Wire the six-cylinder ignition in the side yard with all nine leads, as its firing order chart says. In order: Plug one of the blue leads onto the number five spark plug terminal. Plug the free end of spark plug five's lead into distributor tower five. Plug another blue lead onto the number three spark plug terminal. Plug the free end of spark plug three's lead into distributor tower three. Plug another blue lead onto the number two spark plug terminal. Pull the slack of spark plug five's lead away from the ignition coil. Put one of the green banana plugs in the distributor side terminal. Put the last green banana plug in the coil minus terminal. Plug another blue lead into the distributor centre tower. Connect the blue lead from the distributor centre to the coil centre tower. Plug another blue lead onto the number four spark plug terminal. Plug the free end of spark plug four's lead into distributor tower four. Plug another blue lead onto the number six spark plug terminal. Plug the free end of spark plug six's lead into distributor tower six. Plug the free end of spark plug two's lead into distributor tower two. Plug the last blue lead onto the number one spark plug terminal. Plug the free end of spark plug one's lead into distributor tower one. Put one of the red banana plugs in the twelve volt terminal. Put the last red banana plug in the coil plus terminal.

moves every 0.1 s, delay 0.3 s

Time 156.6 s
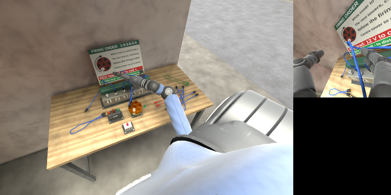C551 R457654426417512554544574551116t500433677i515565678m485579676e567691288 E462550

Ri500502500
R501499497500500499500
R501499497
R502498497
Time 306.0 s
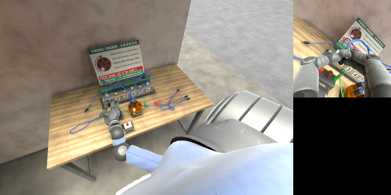C550 R435678385467513593577447535000t500488660i515501655m485514663e562693268 E462550

R503521505504515517500
R502522502503509510500
R502517500
R501507499501501501500t500517487i500498499m500479489
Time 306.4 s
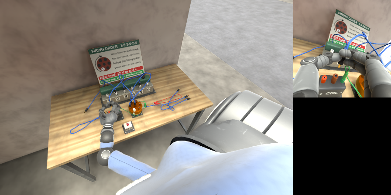C550 R437684389491503600596473509000t500488660i515501655m485514663e542694258 E462550

Rt500514490i500501501m500482491
Rt500511492i500504502m500484493
Rt500509493i500505502m500486493
hold
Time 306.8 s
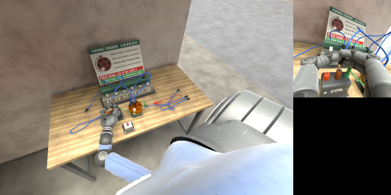C550 R437689389494501600597477506000t500488660i515502655m485514663e540694257 E462550

Ri500502501
R501498498
hold
hold
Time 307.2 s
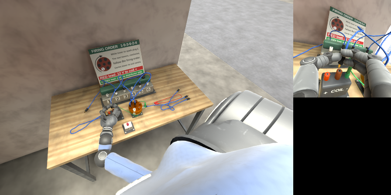C550 R437689389494501600597477506000t500487661i515506657m485514662e540694257 E462550

hold
hold
hold
hold
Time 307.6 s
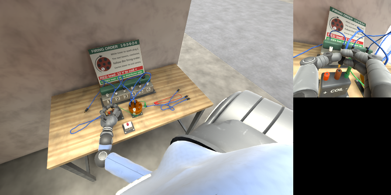C550 R437689389494501600597477506001t500487661i515506657m485514662e540694256 E462550

hold
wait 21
R500501498500502494500
R500503498501503489500
R500504498501503493500
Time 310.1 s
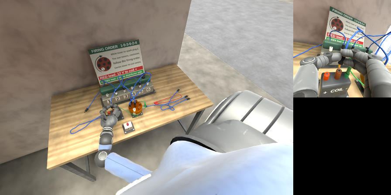C550 R437689389494501600597477506001t500487661i515506657m485514662e540694256 E462550

R500505499500501498500
R500504499
R501503498
R500502499
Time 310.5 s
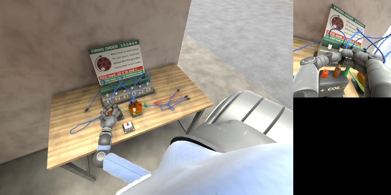C550 R438691389498501600594467502001t500487661i515506657m485514662e537694256 E462550

R499501500
R499501500
R500502500t500511492i500499499m500485493
R500503499t500513491i500497499m500483492e501500504
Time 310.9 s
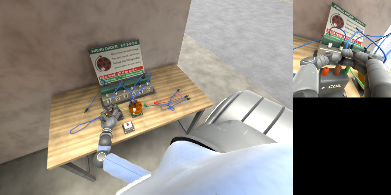C550 R438692389498501600594467502001t500487660i515506657m485514662e537694256 E462550

R500503498t500515490i500496498m500482491
R500503498t500516488i500495497m500481490
Rt500518487i500496497m500479489
Rt500519486i500496498m500477488
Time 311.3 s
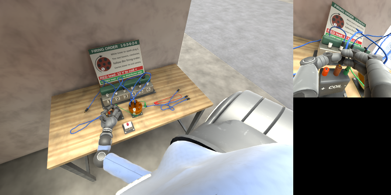C550 R437693389498501600594467502000t500487660i515504656m485514663e537694258 E462550

hold
hold
R501500499i500497498
R501499499
R501498498
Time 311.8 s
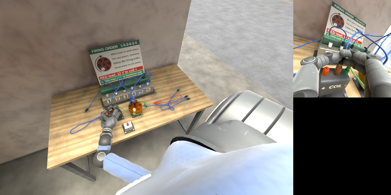C550 R437693389498501600594467502000t500488661i515502655m485515663e537694258 E462550

R501499497
R500499497
R499499497
R498500498
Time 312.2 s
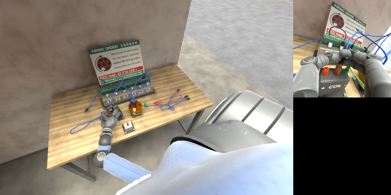C550 R438693389498501600594467503000t500488661i515501655m485515663e538694257 E462550

R498500500
R500500501
R501500500
R501501499
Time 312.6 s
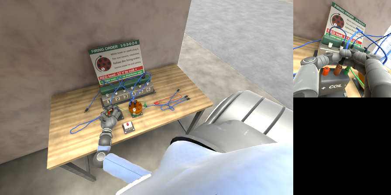C550 R437693389498501600594467502000t500488661i515502655m485515663e537694257 E462550

R500502498
R500503497
R500504498
hold
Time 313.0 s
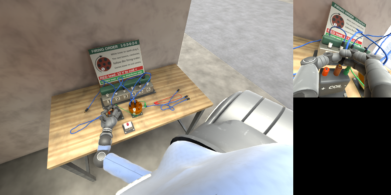C550 R437693389498501600594467502000t500488661i515502655m485515663e537694257 E462550

hold
R500499499
R499496499
R500495500
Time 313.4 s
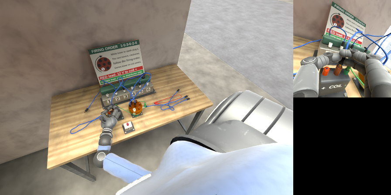C550 R437693389498501600594467502000t500488661i515502655m485515663e537694257 E462550

R501497500501500500500
R501500499t500517487i500498498m500478488
R500502498t500514490i500501500m500481490
R500503499t500513491m500482491
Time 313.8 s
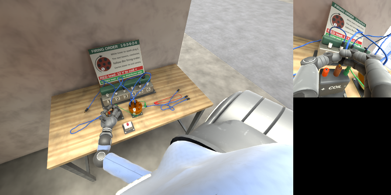C550 R438692389498501600594467502000t500488661i515502655m485515663e537694257 E462550

R500503500t500514489m500480490
R500503501t500516488i500498499m500479489
R500504501t500518487i500496498m500477488
R500505500t500518486i500496497m500477487
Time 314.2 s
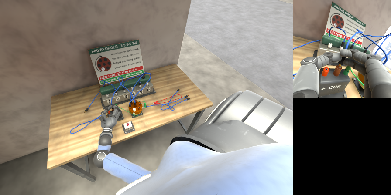C550 R437693390498501600594467502000t500488661i515503656m485515663e537694257 E462550

R500505499
Rt500518486i500497498
hold
hold
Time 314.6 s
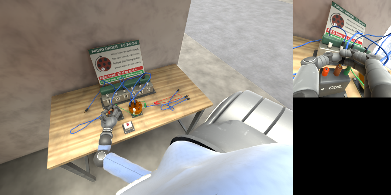C550 R437693390498501600594467502000t500488661i515502655m485515663e537694258 E462550

R502503498
R503501498
R501501497
R499501497
R498501498
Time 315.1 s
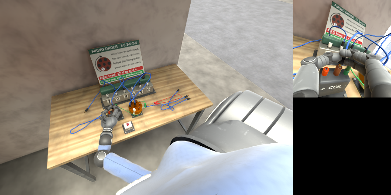C550 R438693390498501600594467503000t500488661i515502655m485515663e537694257 E462550

R498501500
R500501501
R501501501e503501505
R502501500
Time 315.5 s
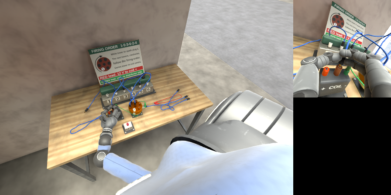C550 R437693390498501600594467502000t500488661i515502655m485515663e537694257 E462550

R502501498
R501502498
R500504499
R499505499
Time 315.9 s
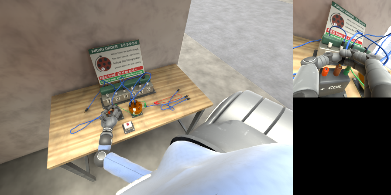C550 R438693390498501600594467502000t500488661i515502655m485515663e538694258 E462550

R500505498
hold
hold
R500502499
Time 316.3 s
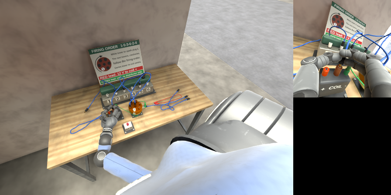C550 R437693390498501600594467502000t500488661i515502655m485515663e537694258 E462550

R499499499
R499498500501503500500
R499499500501506500500
R498499500501509500500e471497499
R498499500501511500500e468497508
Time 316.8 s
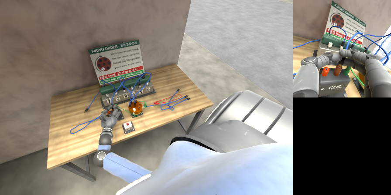C550 R437693390498501600594467502000t500488661i515502655m485515663e535694257 E462550

R498499500500511500500e471497515
R499499500500507500500
hold
hold
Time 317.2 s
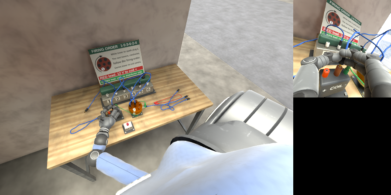C550 R438693390514501599593466487000t500488660i515502655m485515663e524693260 E462550

hold
R500499500501498503500
R500499499501497505500e507501493
R500501499501498503500
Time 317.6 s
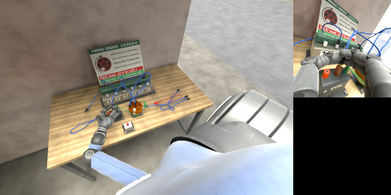C550 R438693390516501599593466485000t500489660i515502655m485515663e522693260 E462550

R499502499
R499504500
R499505500
hold
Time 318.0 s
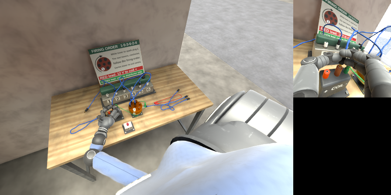C550 R438693390513501599595470488000t500489660i515502655m485515663e524693258 E462550

R500505498
hold
hold
hold
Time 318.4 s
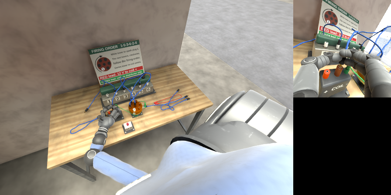C550 R438694391513501599595470488000t500489660i515502655m485516663e524693259 E462550

R499503499
R499501499501500501500
R499501499504500501500
R499501498507500501500
R500501497510500502500
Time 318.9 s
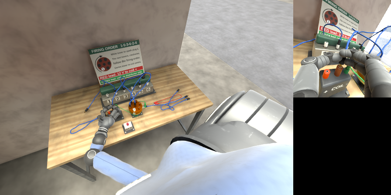C550 R438693391513500599595471488000t500489660i515502655m485516663e524693259 E462550

R500502496512500502500
R499502497511500501500
R499503497510500501500e494499497
R499504497507500501500
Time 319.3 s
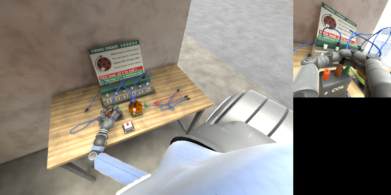C550 R438693389513487598595474484000t500489660i515502655m485516663e525693260 E462550

R499504498504500500500
R500505499
hold
R500504500501500501500
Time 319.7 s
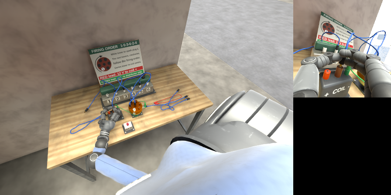C550 R438693389513479597595476482000t500489660i515502655m485516663e524693260 E462550

hold
hold
hold
R499505500
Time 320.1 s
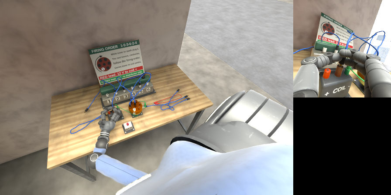C550 R438694389513478597595476482000t500489660i515502655m485516663e523693260 E462550

R499506500t500519485i500496497m500475487e499500507
R499507500e500501508
R499508501e499500504
R499509500
R499510499
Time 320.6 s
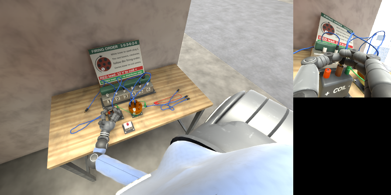C550 R438694389513478597595476482000t500489660i515502655m485516663e524693262 E462550

R499511499
R499510500
hold
hold
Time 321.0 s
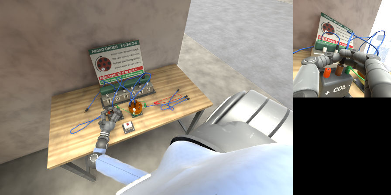C550 R438695389513478597595476482000t500490660i515502655m485517663e523693262 E462550

hold
R499505500t500515488i500498499m500476488
R499501500t500511490i500501500m500479490
R499501500t500510492i500502501m500481491
Rt500508493i500503501m500482492
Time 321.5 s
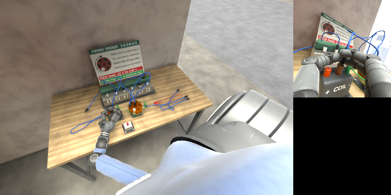C550 R438695389513478597595476482000t500490660i515502655m485517663e524693262 E462550

Rt500507494i500503502m500483493
Ri500503502m500484493
Rt500505496m500488495
Rt500502499i500499500m500496499
Rt500499500i500500499m500501500
Rt500498500i500501499m500502500
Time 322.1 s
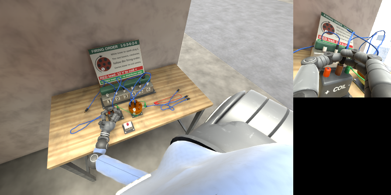C550 R438695388513478597595476482000t500489660i515505657m485517663e524693261 E462550

Rt500496500i500503499m500502500
Rt500495500i500504499m500503499
R500500499t500489500i500514502m500507498
Rt500491499i500517503m500506496
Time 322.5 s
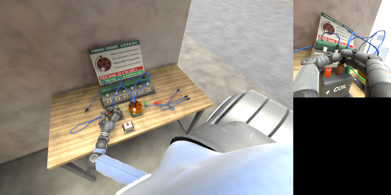C550 R438695388513478597595476482004t500487660i515507656m485520664e524693261 E462550

Rt500494499i500518505m500504496
Ri500516505m500498498
Ri500508503m500495500
R500498499498499503500i500498501
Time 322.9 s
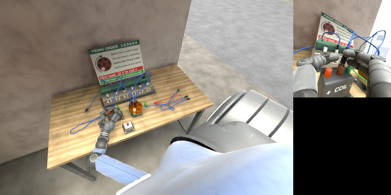C550 R438695388513478597596476482020t500478659i515516656m485526661e524693261 E462550

R500497498496498506500i500494500
R501496498494498508500
R502496499493497510500
R501496499493497511500
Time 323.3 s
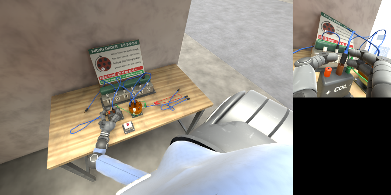C550 R438695388513480597596479483024t500477659i515526661m485522660e525693259 E462550

R501496499493497510500e507501495
R501496499493497509500
R502497499495498507500
hold
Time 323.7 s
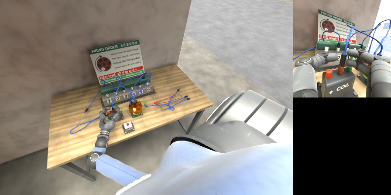C550 R438694388511492599599493489022t500477659i515522660m485521660e527693255 E462550

hold
R499499499500500500500
hold
Rt500503500i500495500m500496500
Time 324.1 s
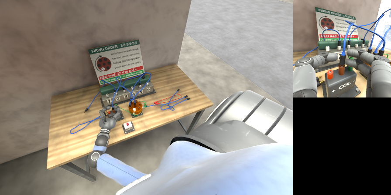C550 R439693389508499600600500492022t500477659i515522660m485521660e528693254 E462550

Rm500495500
R501499499t500504500i500494500m500495500
Rt500504500i500494500m500501500
Rt500504500i500494500m500501500
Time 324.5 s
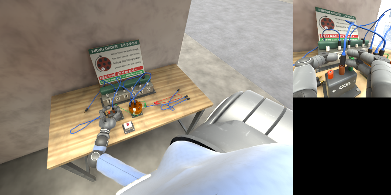C550 R439694389508500600600500492019t500478659i515520661m485520660e528693254 E462550

Rt500504500i500494500m500502500
Rt500504500i500494500
Rt500499499i500494499
Ri500493499
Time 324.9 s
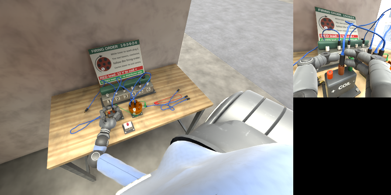C550 R439694389508499600600500492011t500483659i515513661m485519660e528693254 E462550

Ri500493498
Ri500493499
Rt500505498i500497497m500497498
Ri500497497
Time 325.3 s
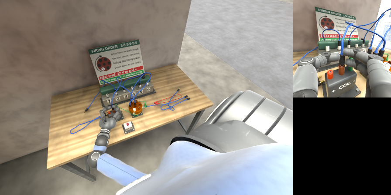C550 R439694389508499600600500492010t500482659i515509661m485519660e528693254 E462550

Rm500497499
hold
R500500499
R500502499
